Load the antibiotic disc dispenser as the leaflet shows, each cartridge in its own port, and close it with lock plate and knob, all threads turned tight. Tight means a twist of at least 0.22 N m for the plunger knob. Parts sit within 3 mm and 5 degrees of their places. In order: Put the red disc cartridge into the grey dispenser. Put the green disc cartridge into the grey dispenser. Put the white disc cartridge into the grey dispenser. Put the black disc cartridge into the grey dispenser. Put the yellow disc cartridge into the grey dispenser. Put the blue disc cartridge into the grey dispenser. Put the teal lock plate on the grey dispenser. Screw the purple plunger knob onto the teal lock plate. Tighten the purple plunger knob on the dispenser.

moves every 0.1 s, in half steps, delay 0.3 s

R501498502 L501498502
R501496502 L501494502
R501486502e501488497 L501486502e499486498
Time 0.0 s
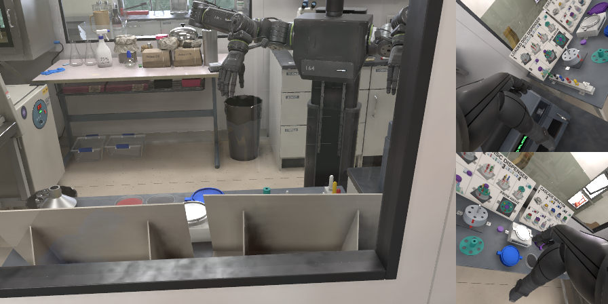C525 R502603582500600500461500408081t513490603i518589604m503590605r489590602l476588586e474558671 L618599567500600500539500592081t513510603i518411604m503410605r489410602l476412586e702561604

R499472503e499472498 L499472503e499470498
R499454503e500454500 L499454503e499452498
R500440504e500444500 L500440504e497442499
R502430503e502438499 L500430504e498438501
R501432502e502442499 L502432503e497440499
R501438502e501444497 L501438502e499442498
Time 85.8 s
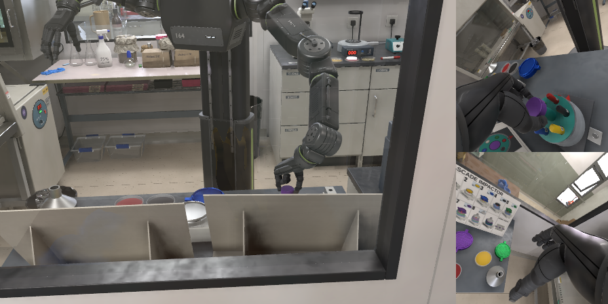C525 R384565557500600500461500408081t513490603i518589604m503590605r489590602l476588586e356520646 L535654513500600500583500445022t516483604i511436606m505462552r491464547l482465543e558574561

L502498503498450501500i500501500m500500504r500500502l500500503
L500498504498446501500t499500500m500501504r500500502
L499498503498446501500e546482524
L499496503500448500500r500500502l501500501
L499496503500462500500
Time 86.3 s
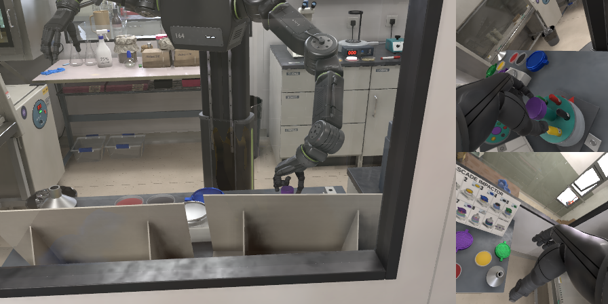C525 R384565557500600500461500408081t513490603i518589604m503590605r489590602l476588586e356520646 L535654513500600500593500464031t513490604i513431606m505463560r491465552l482466548e564573565

hold
Lr500501501
hold
hold
hold
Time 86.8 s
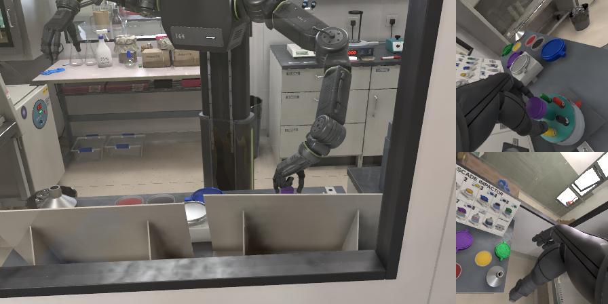C525 R384565557500600500461500408081t513490603i518589604m503590605r489590602l476588586e356520646 L535654513501600500600499494030t513490604i512431606m505464562r492466555l482467550e572569569

Lt500495500i500505500
hold
Lt500495500i500505500
Lt499496500i500506500
Lt499496500i500506500
Lt500496500i500501500
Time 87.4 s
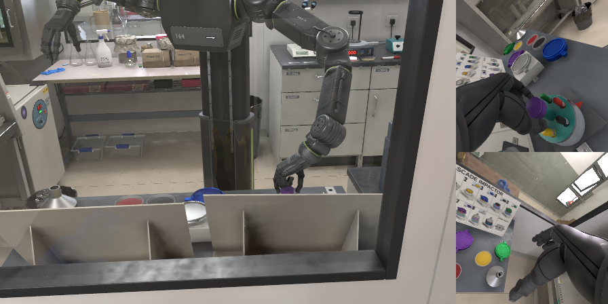C525 R384565557500600500461500408081t513490603i518589604m503590605r489590602l476588586e356520646 L535654513500600500600500495024t513486604i512435606m505464562r492467555l482467550e572569569

Lt500496500
Lt500499500i500505499
Lt501488497i502517496m500500499r500499499
Lt502477493i504528491m500500497r500500497l500500498
Lt503469488i505534486
Lm500500497
Li505533486m500500497r500500498l501500498
Lr500500498
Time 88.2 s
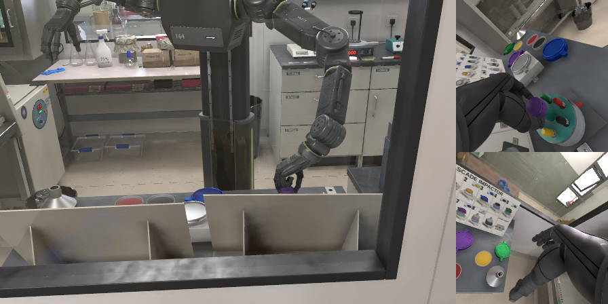C525 R384565557500600500461500408081t513490603i518589604m503590605r489590602l476588586e356520646 L535654513500600500600500495017t513481604i513439605m505464561r492466554l482467549e572569569

L500498504500508500500m500500497r500500498l501500498
L501498502500524500500
L501498502500538500500m500500497r500500498l500500498
L501498502500546500500
L500498504500550500500
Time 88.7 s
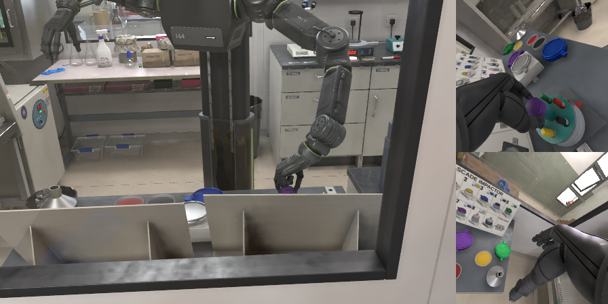C525 R384565557500600500461500408081t513490603i518589604m503590605r489590602l476588586e356520646 L535654513500600500600500494016t512480604i512440605m505464556r492467551l483467546e572569569

L500498504500552500500t499470488m500499499r500499499l500499499
L500498504500552500500
L501498506500554500500
L501498506500544500500t496471489i506534486m500499500r500499499l500499499
L501498506502530499500
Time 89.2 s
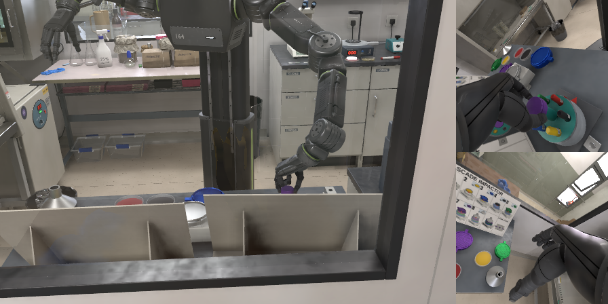C525 R384565557500600500461500408081t513490603i518589604m503590605r489590602l476588586e356520646 L535654513500600500594500467016t517480604i512439605m505463553r492467549l482466544e565572565

Lt494471488
hold
L501498506499504498500i506534485r499499499
hold
Lt493471488
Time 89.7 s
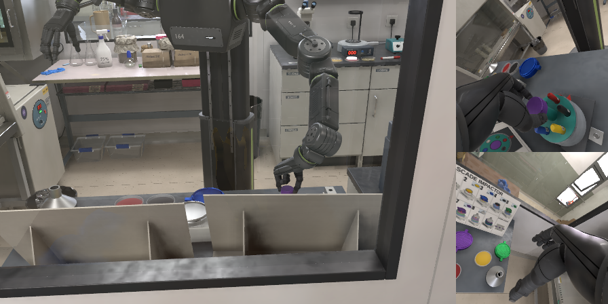C525 R384565557500600500461500408081t513490603i518589604m503590605r489590602l476588586e356520646 L535654513500600500583500444017t518480604i512439605m505462553r492465548l482465543e558574561

hold
hold
Lt496485496i503519495
L503496505t501500500i500501500
Lt500501500i500499500
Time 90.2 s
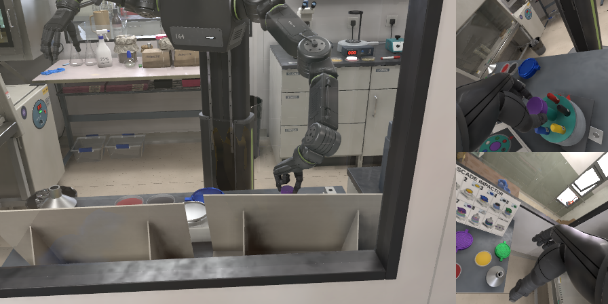C525 R384565557500600500461500408081t513490603i518589604m503590605r489590602l476588586e356520646 L535654513500600500582500443017t517480604i512439605m505462553r491464547l482465543e558574561

Lt500501500i500499500
Lt499502500i500499500
L499496503t500503500i500498500
L499486503t498508500i501493500m500501503r500500502l500501503
L499474503500498500500t497512500i501488499m500500505r500501503
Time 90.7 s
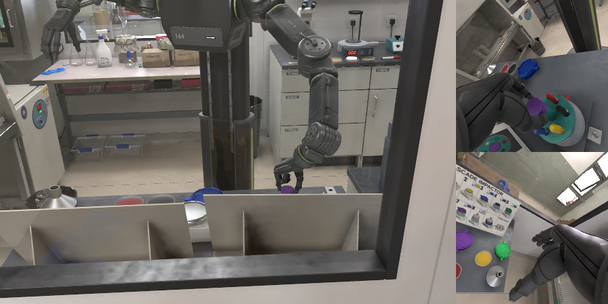C525 R384565558500600500461500408081t513490603i518589604m503590605r489590602l476588586e356520646 L535654513500600500582500443020t518482604i511436606m505462553r491464547l482465543e558574561

L500458504500490500500t496509500i501492499m500500505r500501506l501502505
L499450507500480500500i501497500m500500505l500500503e547462515
L500446516500468500500i500501500m500501504l500500502
L500450525501460502500t499501500m500501503r500500502l500500501
L499456535501454502500
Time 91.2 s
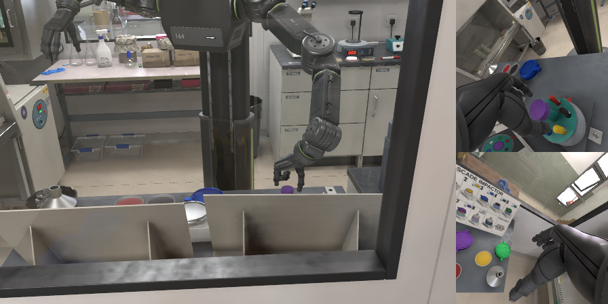C525 R384565557500600500461500408081t513490603i518589604m503590605r489590602l476588586e356520646 L535650513501600500583499445037t514494604i512426605m505462558r491466552l482467547e561572562

L498462540499452503500m500500501l501500501
L498466545499452503500r500500501
L498472549501452502500
L497474552501450502500l500501501
L498478554501450502500
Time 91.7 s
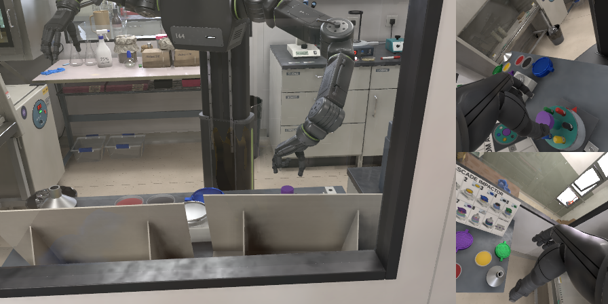C525 R384565557500600500461500408081t513490603i518589604m503590605r489590602l476588586e356520646 L535641518501600500595499469037t513495604i512427605m505464562r491466554l482467549e575563569

L498478554501450502500
L498480554501452502500
L497482552501454502500
L497484548499458503500
L497486539499468503500
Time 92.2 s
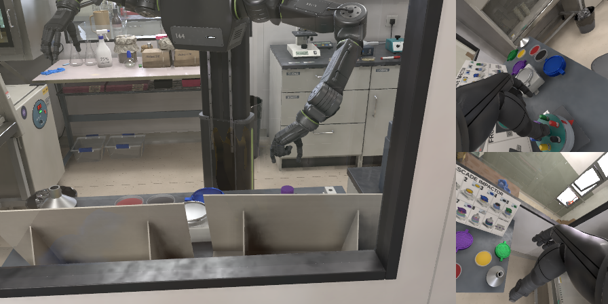C525 R384565557500600500461500408081t513490603i518589604m503590605r489590602l476588586e356520646 L535637528501600500600499502037t513495604i512427605m505463562r491466555l482467550e586555580

L498488529499476503500
hold
hold
L498498505500498500500
hold
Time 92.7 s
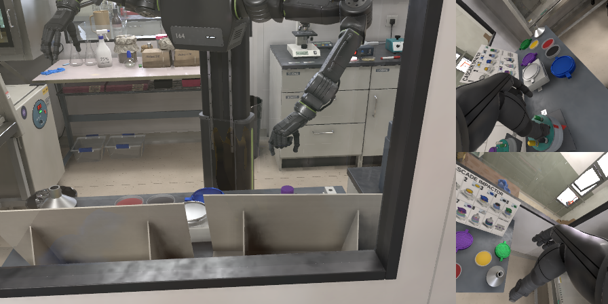C525 R384565557500600500461500408081t513490603i518589604m503590605r489590602l476588586e356520646 L534634535500600500596500526037t513495604i512427605m505463562r491466555l482467550e592548588

L499498503
hold
hold
hold
hold
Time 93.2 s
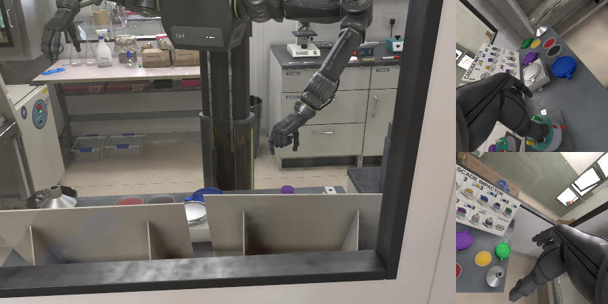C525 R384565557500600500461500408081t513490603i518589604m503590605r489590602l476588586e356520646 L534634536500600500596500528037t513495604i512427605m505463562r491466555l482467550e592547589

hold
hold
hold
hold
hold
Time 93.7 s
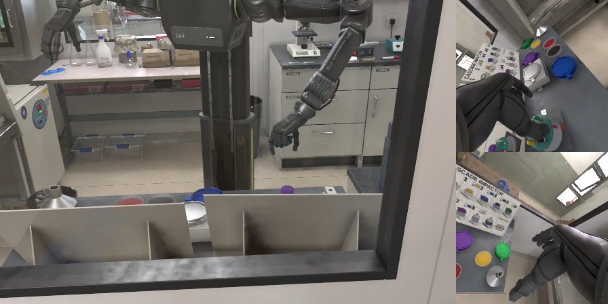C525 R384565557500600500461500408081t513490603i518589604m503590605r489590602l476588586e356520646 L534634536500600500596500528037t513495604i512427605m505463562r491466555l482467550e592547589

done
